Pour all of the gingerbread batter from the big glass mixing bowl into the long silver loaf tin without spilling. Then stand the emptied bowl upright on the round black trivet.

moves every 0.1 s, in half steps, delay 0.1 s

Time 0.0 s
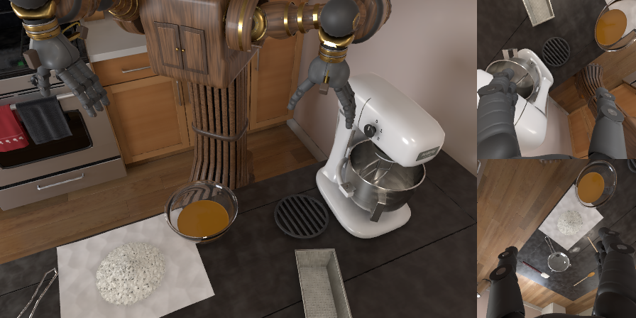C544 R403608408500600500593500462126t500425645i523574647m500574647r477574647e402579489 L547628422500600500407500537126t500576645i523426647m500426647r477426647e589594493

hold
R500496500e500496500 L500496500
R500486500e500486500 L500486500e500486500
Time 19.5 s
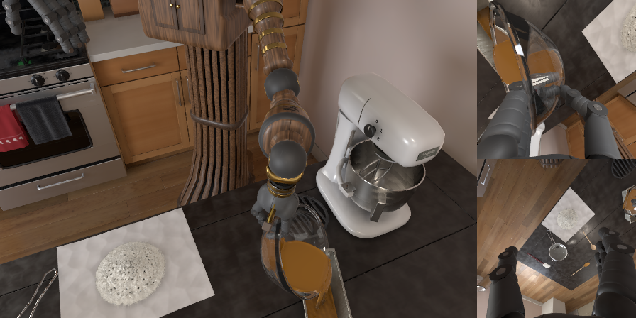C544 R403570407500600500593500462126t500425645i523574647m500574647r477574647e402542488 L516675370493600503409492542000t500513644i523493646m500495645r477494645e526629453

L512480497502494510500t500471482i500514494r500517490
L514480498501492512500
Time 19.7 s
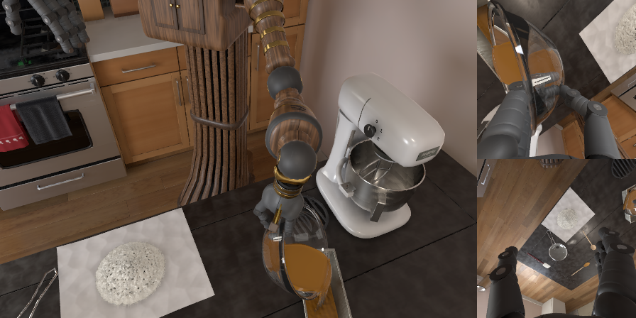C544 R403570407500600500593500462126t500425645i523574647m500574647r477574647e402542488 L517674369486599504409485539000t500512644i523493646m500495646r477494646e527627452

L515480496501492512500
L515480496500492511500
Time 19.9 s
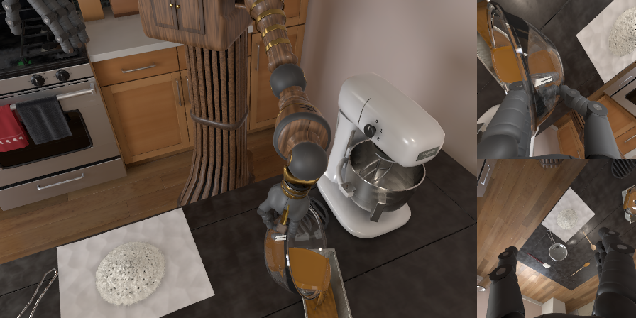C544 R403571407500600500593500462126t500425645i523574647m500574647r477574647e402542488 L518673368480598505409479535000t500512644i523492646m500495646r477494645e529625451

L515480496500492511500
L514482498500492511500
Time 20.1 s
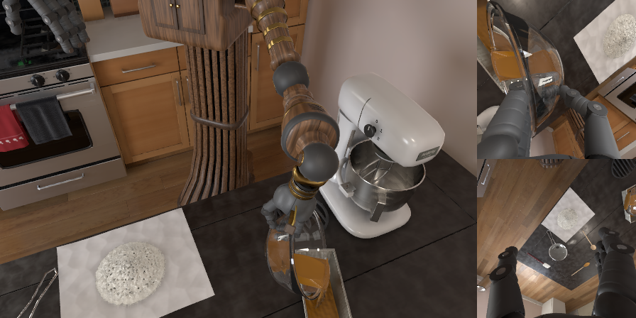C544 R403570407500600500593500462126t500425645i523574647m500574647r477574647e402542488 L520672367475597505409475533000t500512643i523492646m500495646r477493645e531622450

L516482498499492513500t500473484i500516493m500508497r500519489
L519480497499492513500
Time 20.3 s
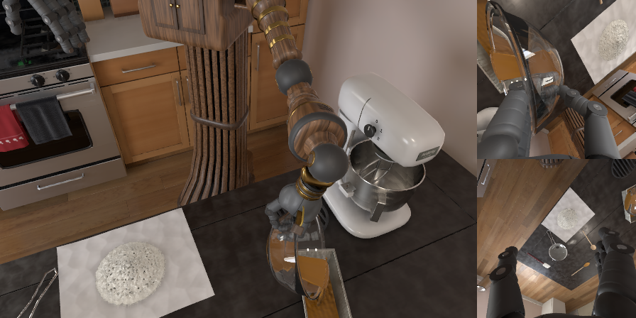C544 R403570407500600500593500462126t500425645i523574647m500574647r477574647e402542488 L521671367470595505410470530000t500511643i523492647m500494646r477493646e533620450

L519480497498490514500
L518482499498490514500
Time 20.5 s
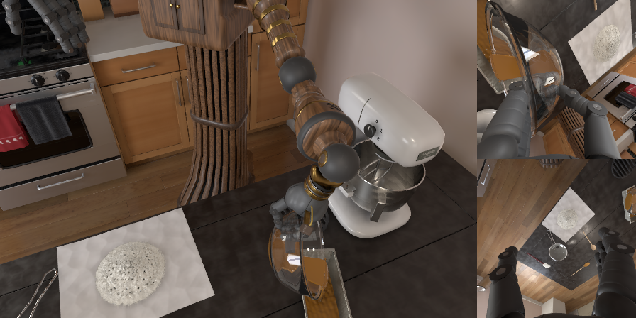C544 R403570408500600500593500462126t500425645i523574647m500574647r477574647e402542488 L523670366462593503411463526000t500511643i523492647m500494646r477493646e535619450

L518484499498490514500
L521480498498488514500
